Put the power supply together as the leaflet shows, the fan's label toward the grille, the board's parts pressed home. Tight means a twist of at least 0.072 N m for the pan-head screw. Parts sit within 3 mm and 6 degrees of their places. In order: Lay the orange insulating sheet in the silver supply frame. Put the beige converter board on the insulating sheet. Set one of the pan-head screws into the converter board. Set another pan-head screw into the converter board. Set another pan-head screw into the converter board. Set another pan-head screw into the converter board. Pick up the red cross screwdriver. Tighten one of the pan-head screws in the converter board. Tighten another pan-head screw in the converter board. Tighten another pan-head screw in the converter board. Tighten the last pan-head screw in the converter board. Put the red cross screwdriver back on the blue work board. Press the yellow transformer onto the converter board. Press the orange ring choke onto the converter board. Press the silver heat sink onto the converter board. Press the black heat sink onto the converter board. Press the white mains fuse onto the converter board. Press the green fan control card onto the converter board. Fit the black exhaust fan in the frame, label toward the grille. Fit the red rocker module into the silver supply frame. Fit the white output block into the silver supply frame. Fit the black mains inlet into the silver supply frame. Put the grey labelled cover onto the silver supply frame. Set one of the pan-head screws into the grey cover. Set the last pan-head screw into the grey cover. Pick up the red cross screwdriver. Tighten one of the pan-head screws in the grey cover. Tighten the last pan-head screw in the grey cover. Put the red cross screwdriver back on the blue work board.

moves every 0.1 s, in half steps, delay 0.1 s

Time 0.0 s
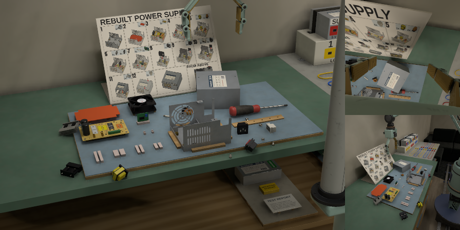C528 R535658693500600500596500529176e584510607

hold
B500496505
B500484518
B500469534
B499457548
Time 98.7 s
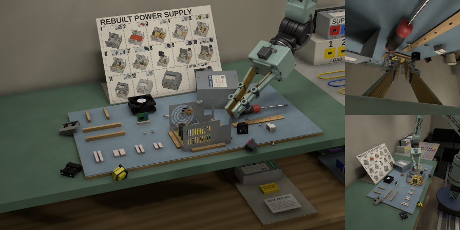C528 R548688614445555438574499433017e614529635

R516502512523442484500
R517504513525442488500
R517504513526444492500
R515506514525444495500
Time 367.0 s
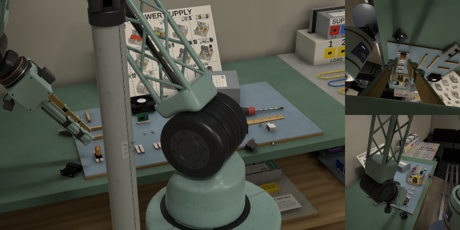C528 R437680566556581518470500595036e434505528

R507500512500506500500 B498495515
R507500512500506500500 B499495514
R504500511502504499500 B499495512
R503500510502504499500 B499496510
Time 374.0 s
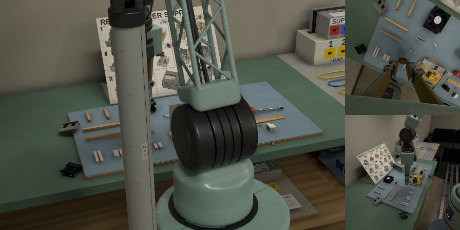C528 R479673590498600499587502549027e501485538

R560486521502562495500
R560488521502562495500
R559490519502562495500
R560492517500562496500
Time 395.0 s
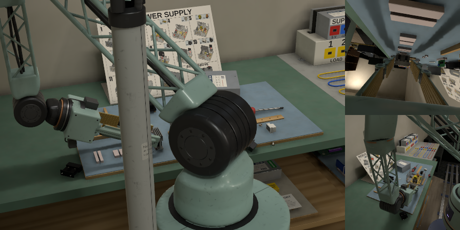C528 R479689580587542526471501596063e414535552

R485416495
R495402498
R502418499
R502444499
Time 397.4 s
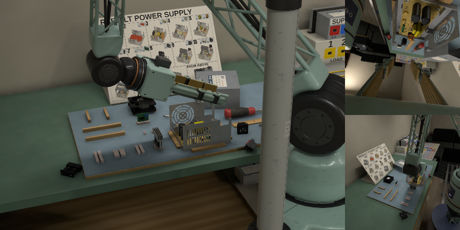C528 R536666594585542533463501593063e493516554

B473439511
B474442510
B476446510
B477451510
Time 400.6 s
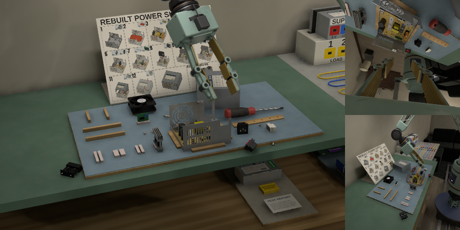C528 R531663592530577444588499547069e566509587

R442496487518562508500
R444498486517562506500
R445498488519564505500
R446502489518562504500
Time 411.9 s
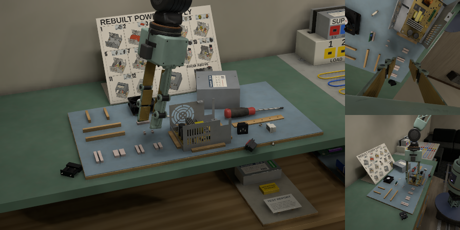C528 R477678579476595481562500421053e560503563

R382520450478470526500
R385522451477472525500
R384526449475472525500
R385530451474472524500
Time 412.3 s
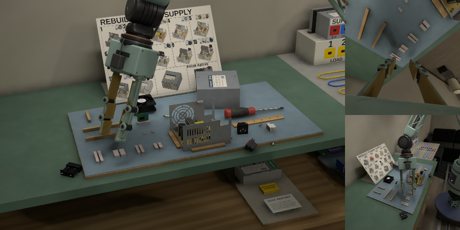C528 R452682568470587461578499437053e543516568

R393536453473472522500
R401540455473472522500
R424538467474476519500
R451532479480484514500
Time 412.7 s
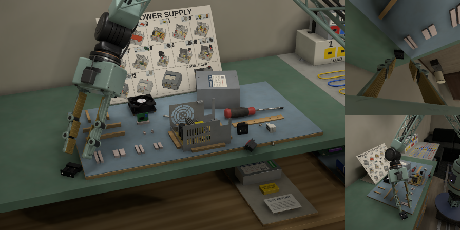C528 R431690558472575441590498456053e525537575

R476520491488492511500
hold
hold
hold
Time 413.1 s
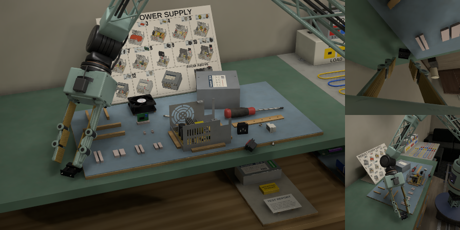C528 R428692557471571436592500460053e521543578

R500502500498502501500
R500500500
hold
hold
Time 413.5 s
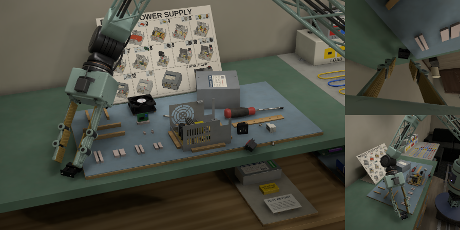C528 R428692557471570435591500459053e522543579

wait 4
R497500499
hold
hold
hold
R500514500
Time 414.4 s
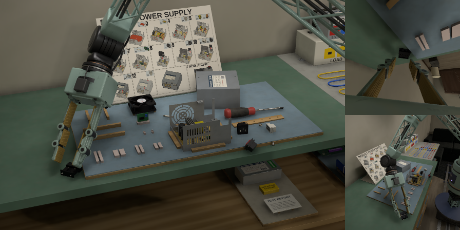C528 R428692557471570435591500459053e521543578

R502526499
R502530499
R502522499
R501512502502500499500
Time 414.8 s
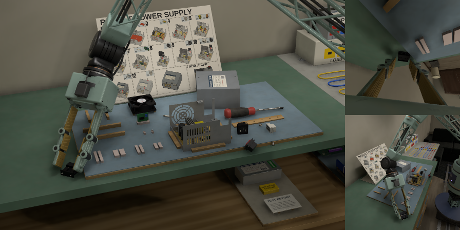C528 R428697557471570435591500459053e519546579

hold
R501502502502500499480
hold
hold
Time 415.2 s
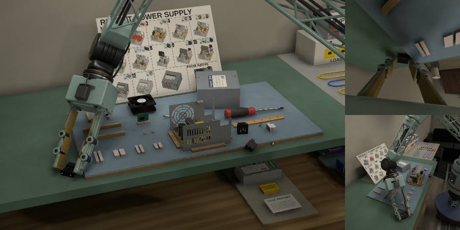C528 R428698557471571435591500459051e519546579

hold
hold
hold
hold
hold
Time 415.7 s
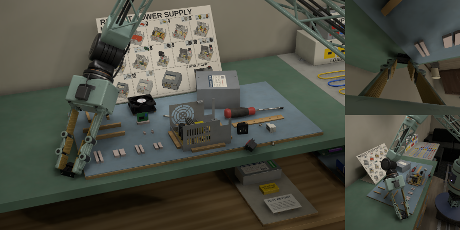C528 R428698557471571436591500459040e519546579

R500494500
R500488500
R500474500
R500462500502502499500
R507462505516510491500
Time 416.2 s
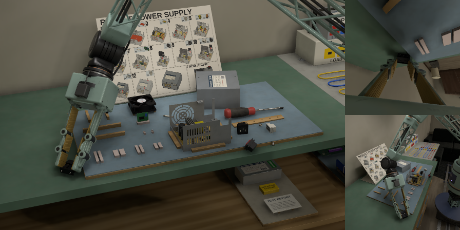C528 R428694557471571436591500459040e522542578

R517470509531518482500
R522480510540522477500
R523486512541522475500
R523490512538520474500
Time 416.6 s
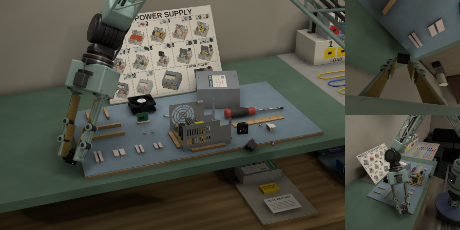C528 R432689559473585456584499446040e529527565

R523490512534520474500
R520492511532518475500
R520494511529518474500
R523494512528518473500
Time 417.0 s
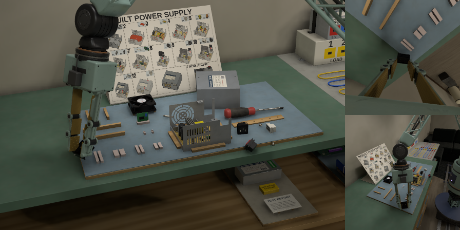C528 R437687562484597480576499435040e531522553

R524496514530520472500
R527496515531522469500
R530498517534524462500
R534498520534526455500
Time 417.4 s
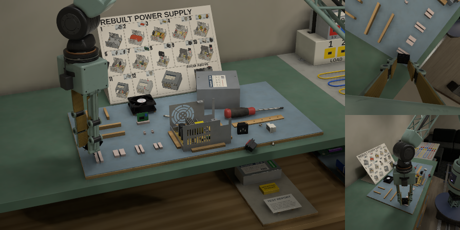C528 R442685565503600500564498423040e526524544

R534502520535528452500
R534506520531528450500
R533510518529526449500
R529516515526526448500
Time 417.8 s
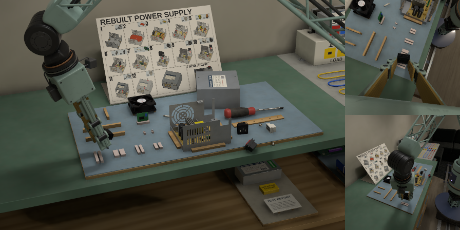C528 R450685569537591518546499411040e511541540

R525522511521524451500
R521526509516520459500
R515526505510512473500
R507522501506506487500
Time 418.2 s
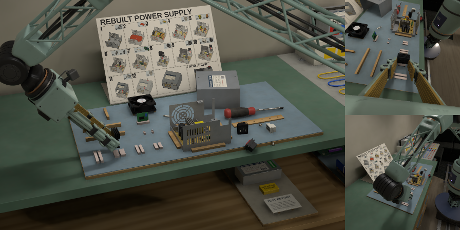C528 R454689572565573520530499405040e497565541

R503512501
hold
R500500500
hold
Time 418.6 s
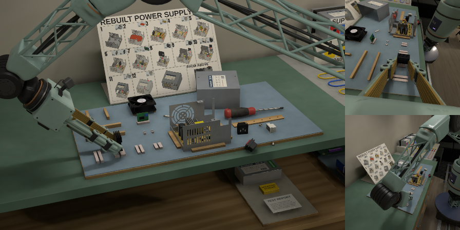C528 R455691572568571521529500404040e495567541

hold
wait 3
R500508500499500498500
R500514500
R500514500
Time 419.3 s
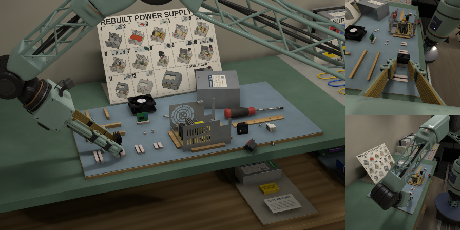C528 R455693572568570520529500404040e495569541

R500508500
R500504500
hold
hold
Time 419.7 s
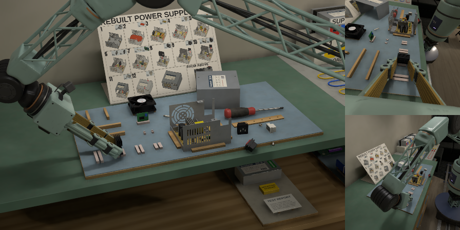C528 R455694572568570520529500404040e494569541

R500502500
R500504500499500498510
R500504500499500498508
hold
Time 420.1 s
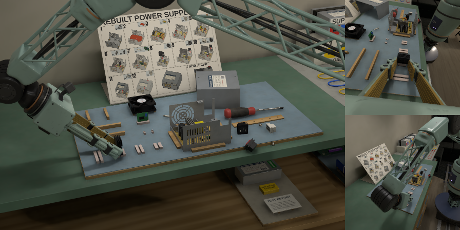C528 R455695572569570520529499404047e494570541

hold
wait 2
R497494499
R489488497
R481480495
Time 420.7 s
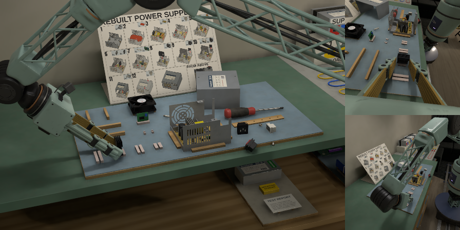C528 R454694572569570520529499404049e494570541

R474474492501498502500
R473466492498486505500
R475462493495472512500
R486464496490460519500
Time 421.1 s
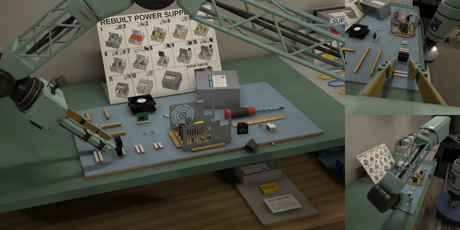C528 R449688570565572524535499406049e496565537

R496468500488450523480
R505472502484448525500
R511476503482448524500
R515476505480448521500
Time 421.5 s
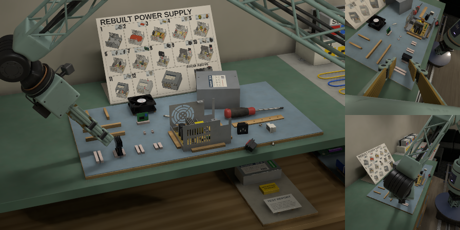C528 R449682571542583536567498426046e511539532

R515480503478448517500
R518484504475450517500
R520486507474450515500
R521488509472450511500
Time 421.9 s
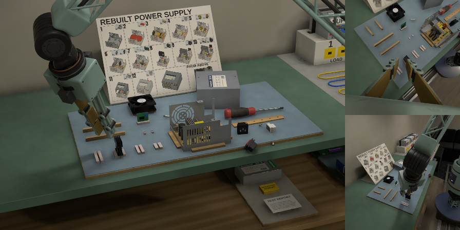C528 R452678571517593533591498458029e529520534

R521492504472450507500
R519496505472454504500
R517500506473456501500
R516508507475458500500
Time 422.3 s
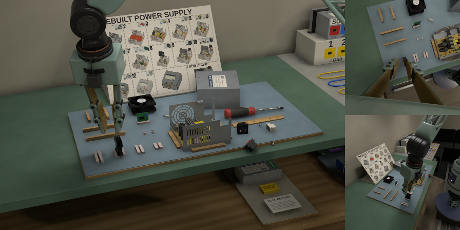C528 R457677573502598518600499495029e539512542

R514514504476458498500
R513516502479464496500
R508514502485474497500
R505508502490486499500
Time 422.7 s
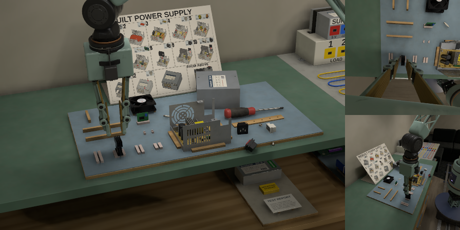C528 R460680573501600503597498525029e540512549

hold
hold
R500500500500500500500
hold
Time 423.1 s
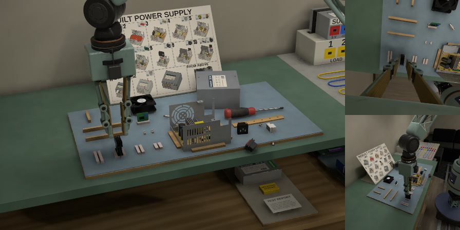C528 R460680574501600500596499529029e540513550

hold
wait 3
R497520499
R497540499500500500480
R498534501
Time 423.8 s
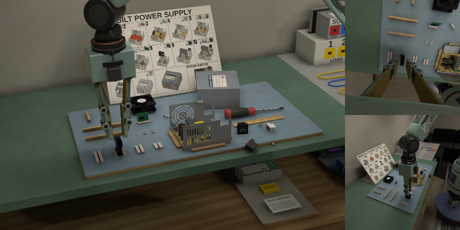C528 R460685574501600500596499529029e538515551

hold
R502496499
hold
hold
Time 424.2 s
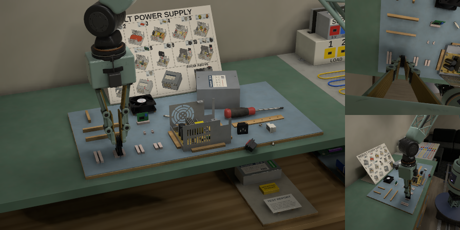C528 R460686573501600500596499529015e537516551

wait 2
R500496500
R500488500
R501472502
R509458504
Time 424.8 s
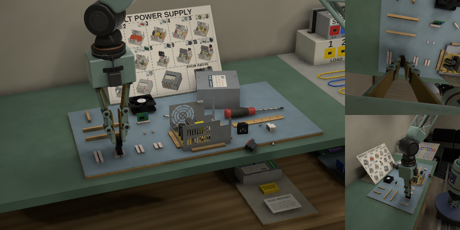C528 R460684573501600500596499529015e539514550

R544450516
R578448532
R597456541
R602468541
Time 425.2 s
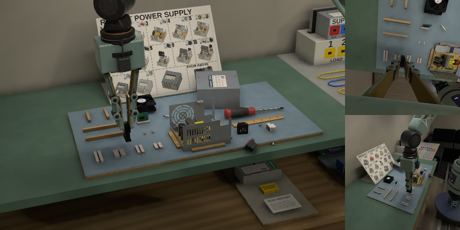C528 R471673578499600500596501529015e553504552

R604478542
R607482543
R607488543
R607494543
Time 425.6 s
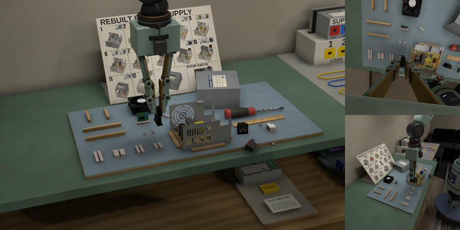C528 R494669588499600500596501529015e569495555

R608502544502502495500
R603510543
R590528536
R569546528
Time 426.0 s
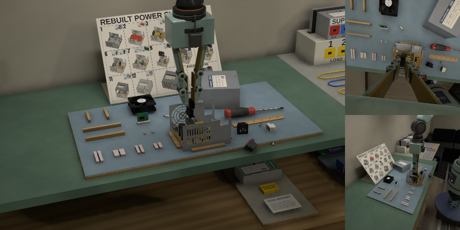C528 R517670597499600499596501528015e579492560

R537554516
R512548505
R502534499501500497500
R499522498
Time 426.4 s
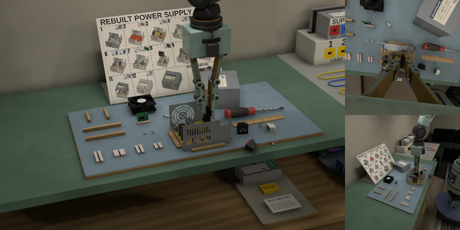C528 R524680600501600500596499528015e574496566

R500508500
hold
hold
hold
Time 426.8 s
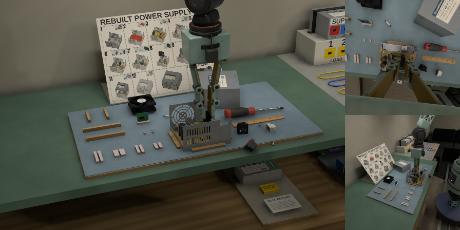C528 R524682600501600500596499528015e574496566

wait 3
R500506500
R500512500
R500514500501500502500
R500508500
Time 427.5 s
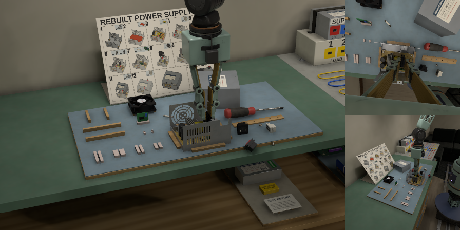C528 R524684600501600500596499528015e572497567

hold
R500500500
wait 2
R500506500
R500512500
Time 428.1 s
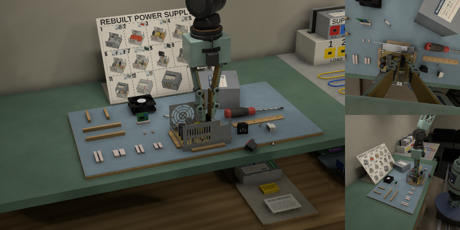C528 R524684600500600500596500528015e572497567

R500514500
R500518500
hold
hold
R500524500
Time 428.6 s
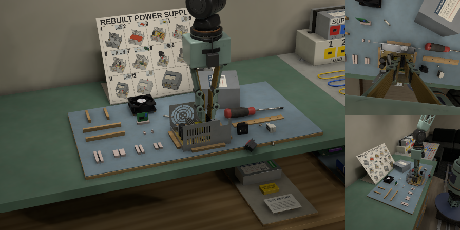C528 R524685600500600500596500528015e572498568

R500528500
R500528500
hold
hold
